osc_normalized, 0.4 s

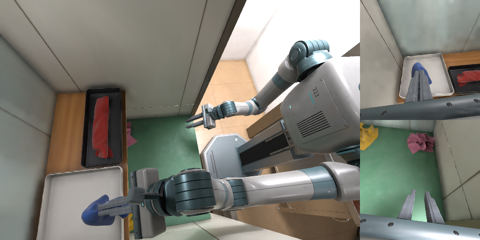R 513 -155 911, 66 -5 -75, -9 -100 0, 26. L 854 220 1339, 77 4 -64, 6 -100 0, 2. Base. Camera 723 210 1850, -16 -38 -91, -98 14 12

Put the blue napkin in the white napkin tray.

[0.000, 0.000, 0.000, 0.000, 0.000, 0.000, 0.60, 0.297, 0.090, -0.065, -0.012, 0.110, -0.001, 0.97, 0.000, 0.000, 0.000]
